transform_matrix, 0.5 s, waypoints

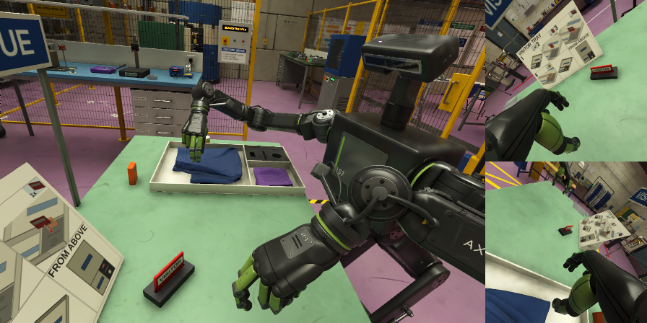R 474 -318 139, 3 8 -100, 40 91 9, 64, tips 15 9 124, 23 88 125, 7 88 125, -10 40 66, -21 39 60. L 460 248 168, -1 0 -100, -99 12 1, 64, tips 15 -9 124, 24 -87 125, 6 -88 125, -10 -40 66, -22 -39 60. Base. Camera 614 459 524, -32 -83 -46, -94 32 9
right matrix: -0.916 0.400 0.029 0.474 0.401 0.912 0.082 -0.318 0.006 0.087 -0.996 0.139; gripper: 0.064; thumb: 0.015 0.009 0.124; index: 0.023 0.088 0.125; middle: 0.007 0.088 0.125; ring: -0.010 0.040 0.066; little: -0.021 0.039 0.060
left matrix: -0.123 -0.992 -0.005 0.460 -0.992 0.123 0.001 0.248 -0.001 0.005 -1.000 0.168; gripper: 0.064; thumb: 0.015 -0.009 0.124; index: 0.024 -0.087 0.125; middle: 0.006 -0.088 0.125; ring: -0.010 -0.040 0.066; little: -0.022 -0.039 0.060
base: 0.000 0.000 0.000

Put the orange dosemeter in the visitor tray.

right matrix: -0.747 0.664 0.041 0.521 0.665 0.745 0.056 -0.334 0.006 0.069 -0.998 0.139; gripper: 0.043; thumb: 0.016 0.023 0.123; index: 0.023 0.075 0.125; middle: 0.007 0.076 0.125; ring: -0.010 0.040 0.065; little: -0.021 0.039 0.059
left matrix: -0.311 -0.950 0.000 0.497 -0.950 0.311 0.005 0.203 -0.004 0.002 -1.000 0.158; gripper: 0.037; thumb: 0.015 -0.027 0.123; index: 0.023 -0.071 0.125; middle: 0.006 -0.074 0.125; ring: -0.010 -0.041 0.065; little: -0.021 -0.039 0.059
